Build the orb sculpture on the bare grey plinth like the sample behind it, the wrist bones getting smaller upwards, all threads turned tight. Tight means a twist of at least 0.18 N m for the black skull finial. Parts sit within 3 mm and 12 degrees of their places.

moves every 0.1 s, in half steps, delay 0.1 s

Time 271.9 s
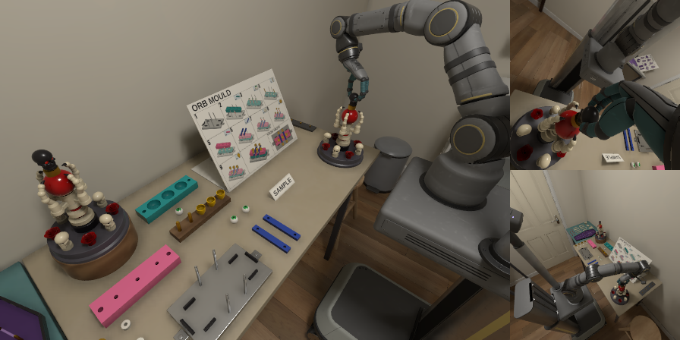C540 R586591455500600500537500407027t513520604i520559605m505558605e614530413

R502500500498636500500
R502500500498646500500
R502498500498650500500
R502498500500650500500
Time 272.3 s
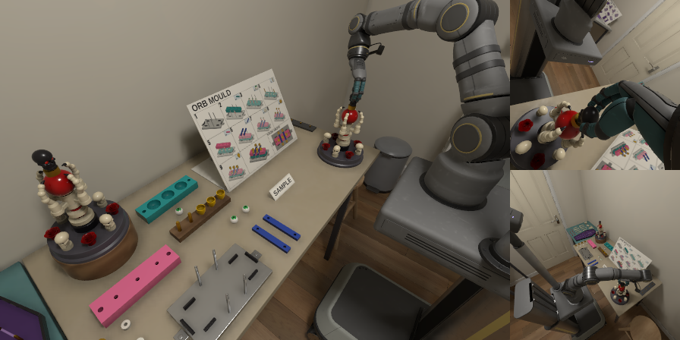C540 R586591454500600500472500404026t512520604i520559605m505558605e620527411

R500498500500650500500
R500498500500650500500
R500500500500650500500
R500500500500650502500
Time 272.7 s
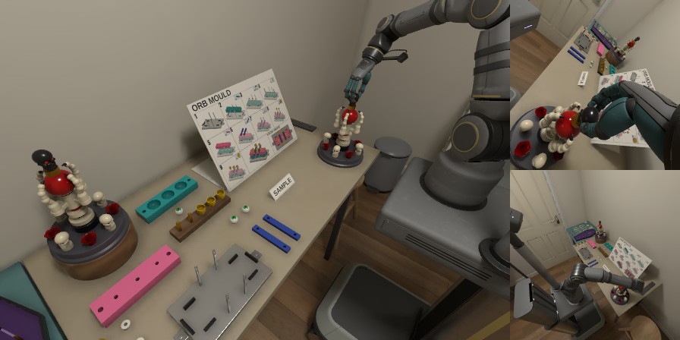C540 R586591454501600500411500454026t512519604i520559605m505558605e625517398

R500500500500648500500
R500500500500646500500
R500500500500638500500
R500500500500630500500
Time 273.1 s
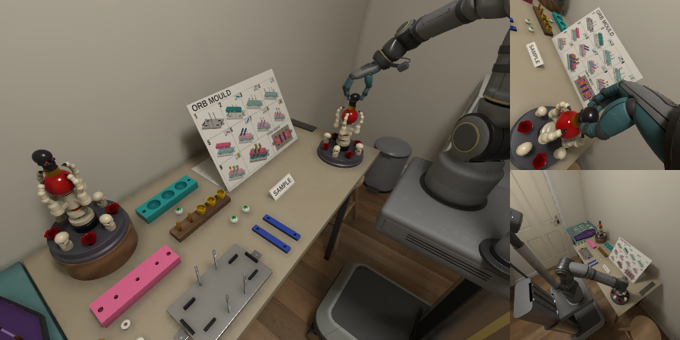C540 R586591454501600499405501532026t512520604i520559605m505558605e627511379

R502500500502618500500
R500498502502610502500e475502441
R498498502502604502500
R498498502502604502500
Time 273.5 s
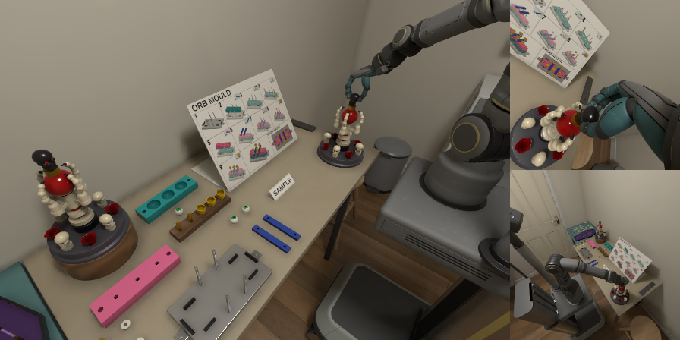C540 R586591453500600499446501584026t512521604i520560605m505559605e626510367

R498498502500606500500e420514468
R498498502500620500500
R499498504502634500500e370536484
R499498504502644500500
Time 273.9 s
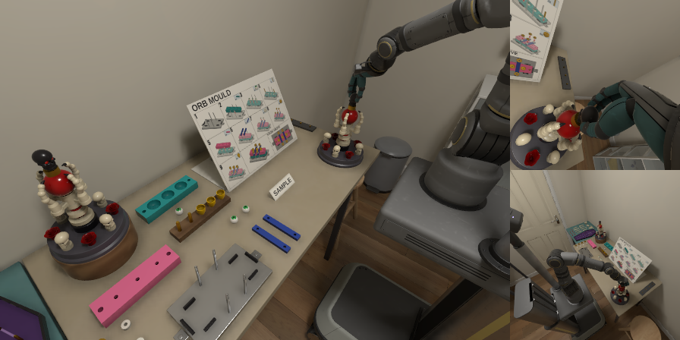C540 R586591453499600499500501600026t513520604i520560606m505559605e615512361

R501500504502650500500
R500502502500650500500
R500504502498650500500
R500504502498650500500
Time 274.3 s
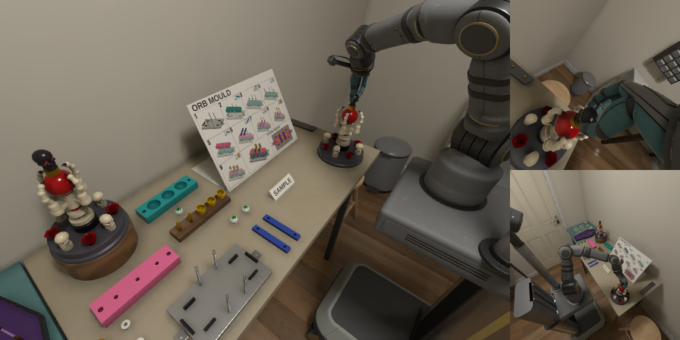C540 R586590454500600501571499571026t513519605i520559605m505557605e593521361

R500504502498650502500
R500502502498650502500e448580621
R500502502498646502500
R500502502498632502500e499548613
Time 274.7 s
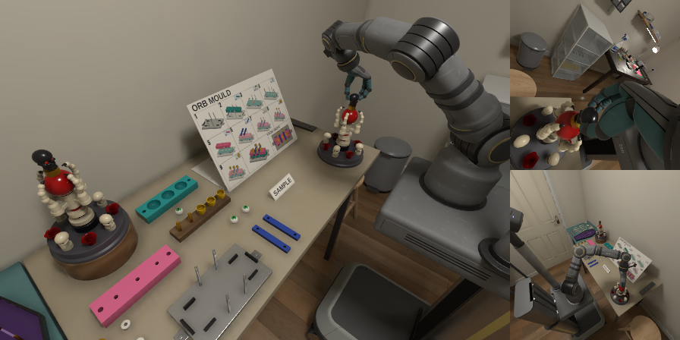C540 R586591454500600501600500497026t512519605i520558605m505557605e577535376

R500500502498608500500
R498500500498570502500
hold
R498500500500514502500
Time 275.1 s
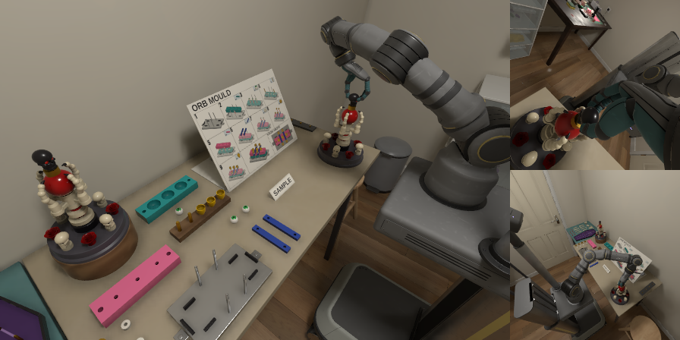C540 R586591454501600500579499439026t512519604i520558605m505557604e577542391

hold
hold
Rt503513498m500498500
R498500500500498502500t502506499i500498500m500499500
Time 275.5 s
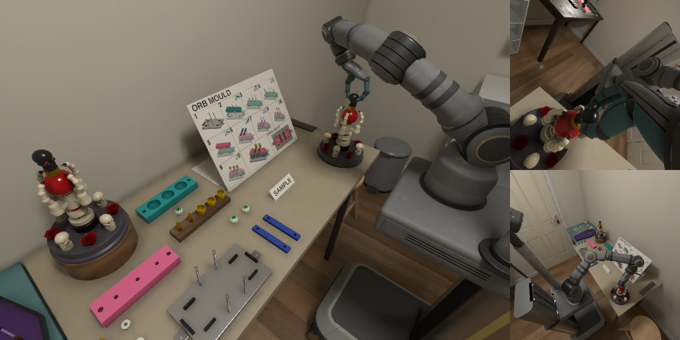C540 R586591454501600500575499434026t512519604i520558605m505557605e578543393

R498500500500496502500t500499500i500501500m500500499
R498500500500494502500m500501500
R498500500500492502500t500499500i500502500m500502500
R498498500500490502500t500498500i500502500m500503501
R498498500500484502500t500497500i500504500m500504500
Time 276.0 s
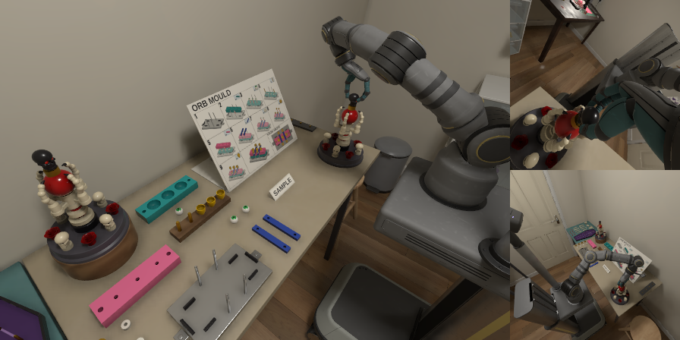C540 R586591454501600500576499435029t512517605i520559605m505558604e578543393

R500498500500468502500t500494500i500506500m500507500
R500498500500446502500t500496500m500506500e500476458
R500498498500414502500
R500498498500384500500t501499500
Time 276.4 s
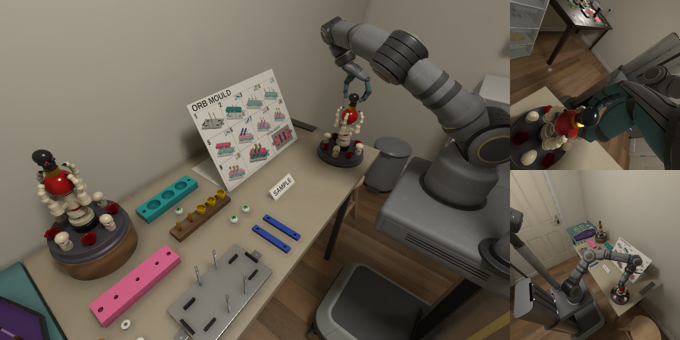C540 R586591454500600500584500446040t512513605i520565605m505565605e577541389

R500498498502364500500t501500500e527432387
R502498498502354500500
R502498498500352500500
R502498498500350498500e604410413
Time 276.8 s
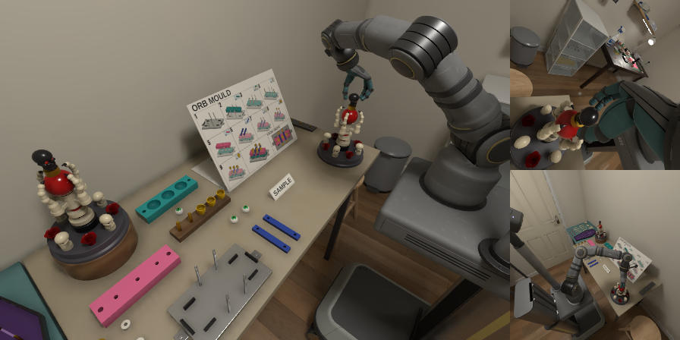C540 R585591454499600500600501509042t513512605i520566605m505566605e580532374

R502500500500350498500
R502502500502350500500
R500504500500354500500
R500508500500360500500
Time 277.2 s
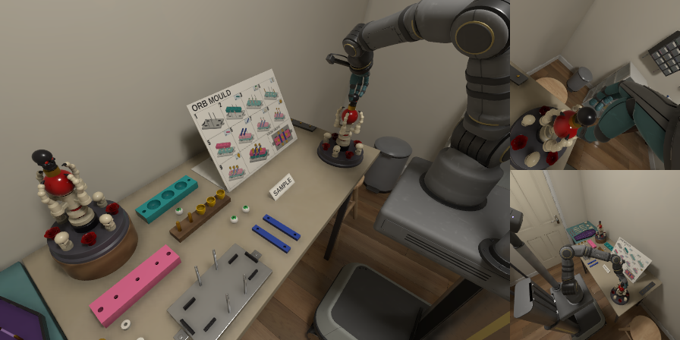C540 R586590454500600500562500579041t513512605i520566605m505566605e598518362

R498510500500370500500
R500508500500382500500
R500504502502392500500
R503500504502400500500
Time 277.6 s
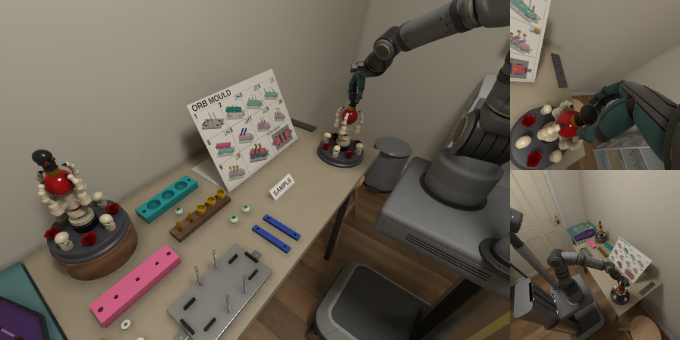C540 R586591453499600499494501600041t513512605i520566605m505566605e619511362

R503500506502400500500
R503500506502396500500
R501498506502386500500
R501498506502374502500
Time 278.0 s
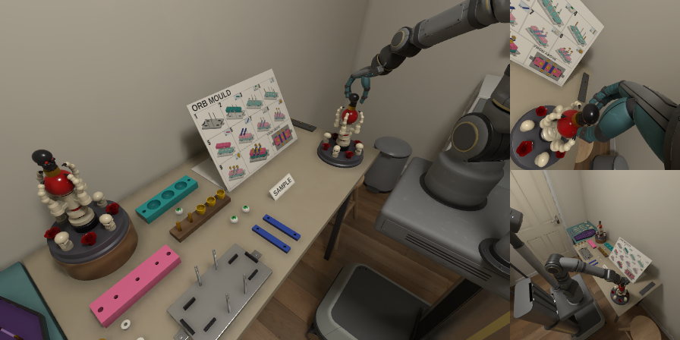C540 R586591453500600498443501582042t513512605i520566605m505566605e626510368

R499496506502362502500
R499498506503354504500
R499498506503350504500
R499500504500350502500
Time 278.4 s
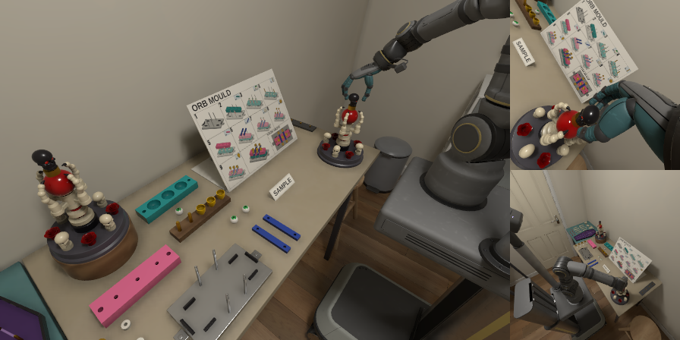C540 R586591454501600499403501525042t513512605i520566605m505566605e626511381

R500500502500350502500
R500500500500350500500
R498500500498350500500
R498500500498352500500
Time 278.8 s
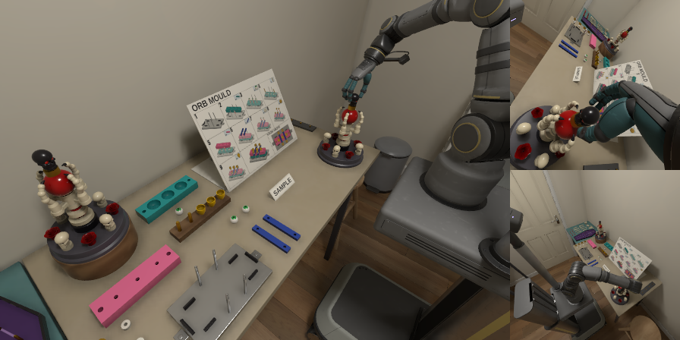C540 R586591454500600501415500447042t513512605i520566605m505566605e624518399

R498500500498352500500
R498500500500352500500
R498500500500358500500
R496498501500372500500
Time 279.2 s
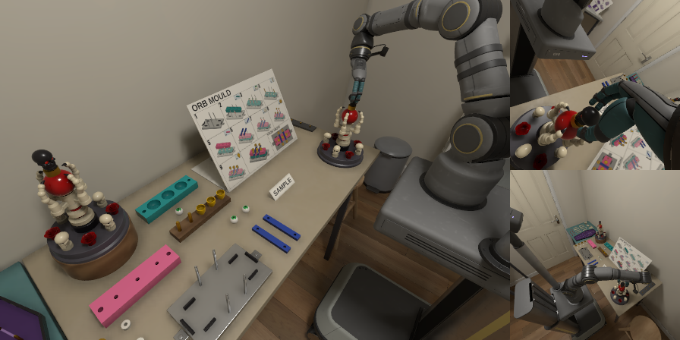C540 R586591454500600500480500402042t513512605i520566605m505566605e618527411

R498498500500398500500
R498498498500434498500
hold
hold
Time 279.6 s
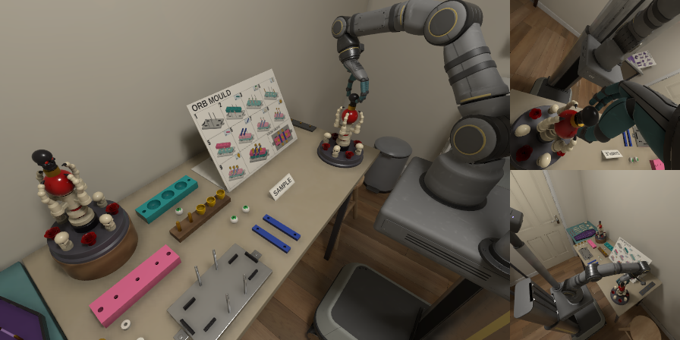C540 R586591454500600500540500408042t513512605i520566605m505566605e613530412

hold
hold
Rt500501500i500499500
Rt500507500i500493500m500494501
Rt500512500i500488500m500489501
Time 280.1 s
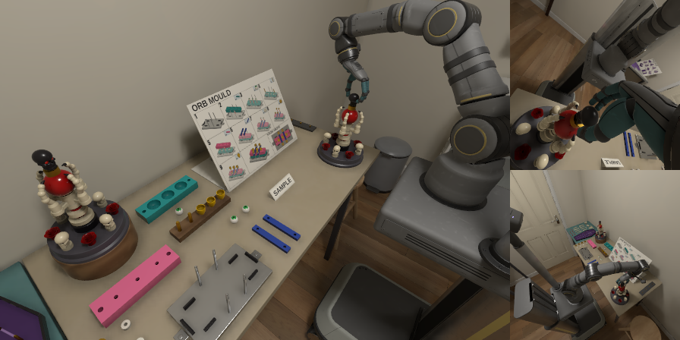C540 R585591454500600500545500411041t513512605i520566605m505566605e612530412

Rt500512500i500488500m500488500
Rt500503499i499498499m500499499
Rt501506499i499498499m500501499
R500500502t501511497i499496498m500499498
Rm500497498
Rt501512497i499492499m500495499
